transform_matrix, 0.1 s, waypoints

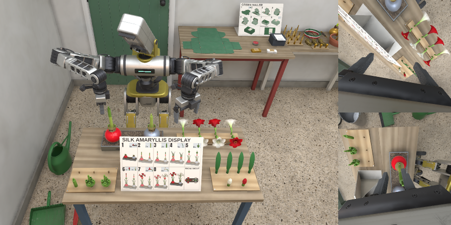R 380 -214 303, 2 -6 -100, -98 -22 0, 36. L 500 222 380, 0 0 -100, -57 82 0, 110. Base. Camera 1415 104 1254, -73 3 -68, 1 100 3
right matrix: 0.220 -0.975 0.019 0.380 -0.973 -0.221 -0.063 -0.214 0.065 -0.004 -0.998 0.303; gripper: 0.036
left matrix: -0.820 -0.572 0.000 0.500 -0.572 0.820 -0.001 0.222 0.000 -0.001 -1.000 0.380; gripper: 0.110
base: 0.000 0.000 0.000

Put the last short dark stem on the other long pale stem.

right matrix: 0.562 -0.819 0.116 0.437 -0.802 -0.574 -0.165 -0.260 0.202 -0.001 -0.979 0.258; gripper: 0.038
left matrix: -0.823 -0.568 0.000 0.500 -0.568 0.823 -0.005 0.221 0.002 -0.004 -1.000 0.380
